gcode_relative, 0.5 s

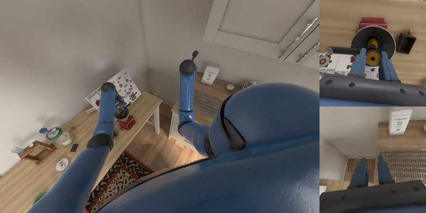R 565 -538 414, 49 -59 -64, -76 -65 0, 23. L 654 -25 207, 0 0 -100, -32 95 0, 30. Base. Camera 111 -63 893, 51 -28 -82, -49 -87 -1

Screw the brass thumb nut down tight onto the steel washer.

T2 G91 G1 X0.2 Y-0.4 Z-0.2 A-0.1 B0.0 C-59.1 S20.1
